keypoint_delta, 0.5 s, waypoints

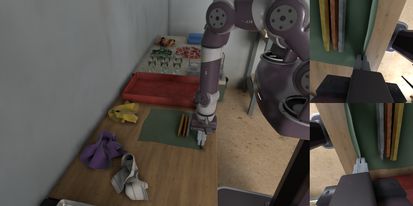R 218 626 829, -1 100 0, -97 -1 23, 2. L 181 626 666, 0 100 1, 97 1 -22, 4. Base. Camera 1419, -1 55 84, 100 2 0

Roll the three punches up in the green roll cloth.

R500500500496500501504500499 L494502502496500501504500499 B500500500
